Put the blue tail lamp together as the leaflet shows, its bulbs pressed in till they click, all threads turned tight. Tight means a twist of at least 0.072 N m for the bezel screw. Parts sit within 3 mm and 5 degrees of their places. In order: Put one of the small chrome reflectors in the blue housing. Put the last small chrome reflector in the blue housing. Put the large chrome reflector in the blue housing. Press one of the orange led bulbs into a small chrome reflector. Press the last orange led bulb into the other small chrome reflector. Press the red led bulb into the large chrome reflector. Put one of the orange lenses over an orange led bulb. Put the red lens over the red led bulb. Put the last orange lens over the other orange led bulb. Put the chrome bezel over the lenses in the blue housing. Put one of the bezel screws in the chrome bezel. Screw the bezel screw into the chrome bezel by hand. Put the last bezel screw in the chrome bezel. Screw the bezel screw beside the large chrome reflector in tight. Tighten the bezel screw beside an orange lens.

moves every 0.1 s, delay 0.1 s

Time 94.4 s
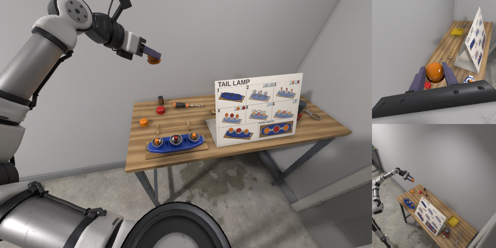C545 R472541378559553561572500430040e410556269

B499496500
B499491500
B498486500
B498481500
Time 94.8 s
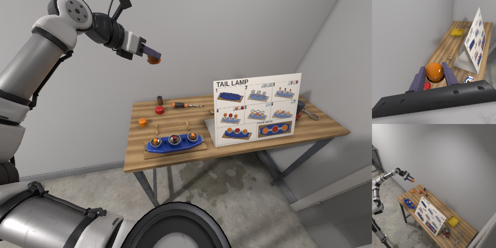C545 R472541378559553561572500430040e410556269

B497476499
B496472499
B496469500
B496465500
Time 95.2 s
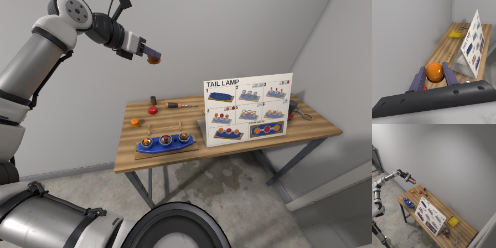C545 R472541378559553561572500430040e411556269

B495462500
B495460499
B494459499
B494457499
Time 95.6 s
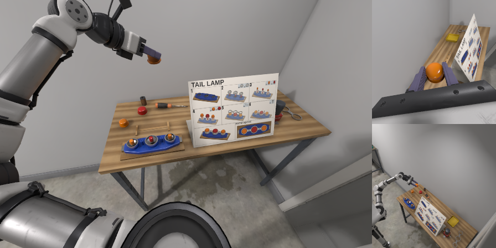C545 R472541378559553561572500430040e408556269

B494456500
B495456500
B495456499
B495457499
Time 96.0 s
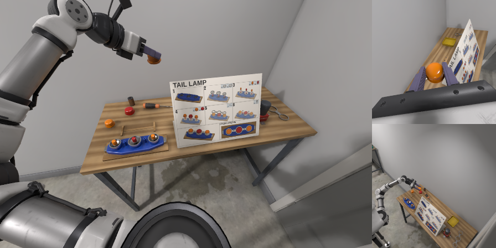C545 R472541378559553561572500430040e408556269

B494459499
B494461500
B495463500
B496466500
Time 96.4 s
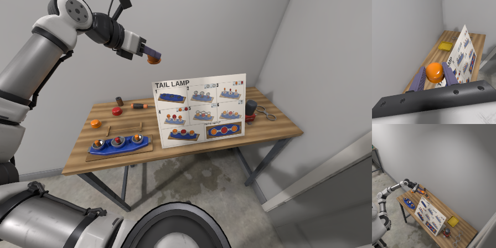C545 R472541378559553561572500430040e411556269

B496469499
B497473499
B497477500
B498482500
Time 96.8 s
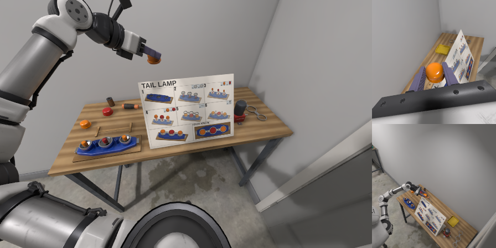C545 R471541378559553561572500430040e409556269

B498487500
B499492500
R499500500
hold
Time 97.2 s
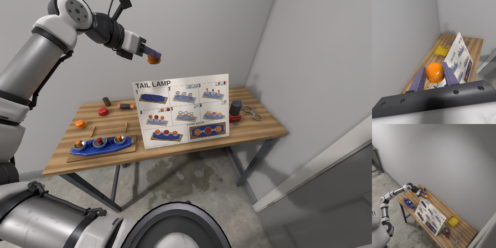C545 R472541378559553561572500430040e410556269

hold
hold
hold
R499490500500499500500
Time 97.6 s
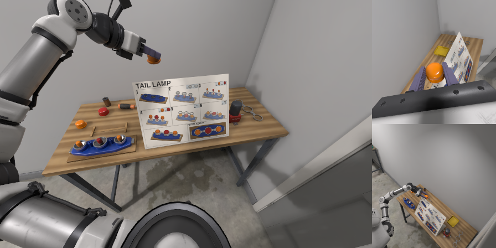C545 R471541378559553561572500430040e410556269

R497479499500497500500
R490476495500492500500
R483480492500486500500
R478487491500482500500
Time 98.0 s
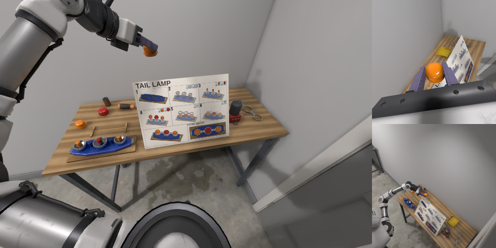C545 R468533376554553565577500437040e411551267

R478495490500482500500
R478499490501482500500
R477500489500481500500e503488469
R477500489500481500500e502493476
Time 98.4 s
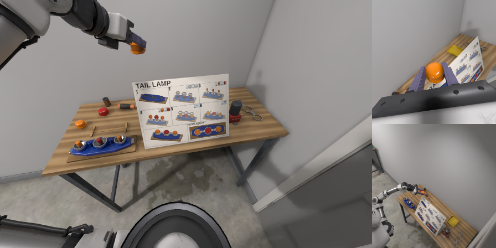C545 R461531373537553576590500456040e412543253

R477500489500482500500e502496480
R477500489500482501500e502496483
R477499488500481501500e502497485
R478499488500481500500e502497488
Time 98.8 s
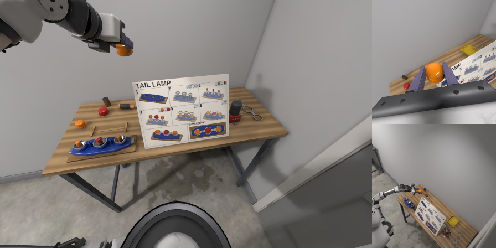C545 R451531368515553584598500482040e413541244

R477500488500481500500e502498490
R477502488500481500500e501499492
R477504487500481500500e500501494
R476508486500481500500e499503494
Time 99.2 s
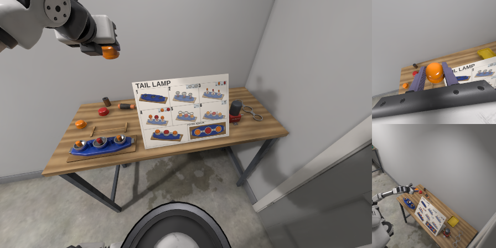C545 R440531362488553584599499514040e414540240

R477516486500482500500e501501490
R480531488500486501500
R485544490499491501500
R490551493499495500500
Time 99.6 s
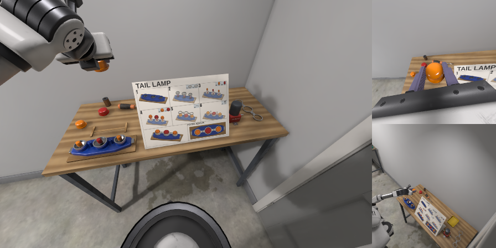C545 R430541357469553579593500536040e413542235

R494553496
R497554497
R497554497500501500500
R496554497
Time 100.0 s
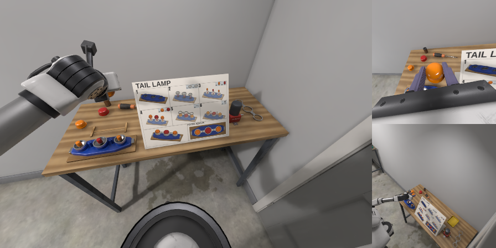C545 R428561356467553578592500539040e411551230

R497554497
R497554496e496529493
R496553496e497530492
R496550496e498531493
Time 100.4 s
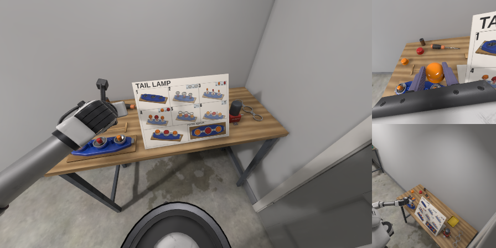C545 R426587354467553578592500539040e408565227

R497546497e499532496
R498535498500500499500e500525497
R499523499e500515497
R499511499e500506498
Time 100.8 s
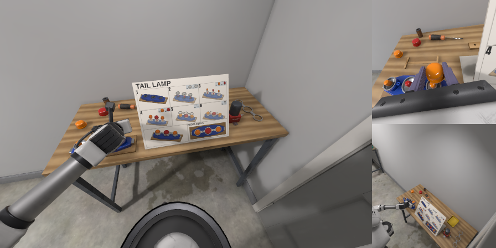C545 R424604353467553578592500539040e408577225

Re500503498
hold
R500500500
R500501499
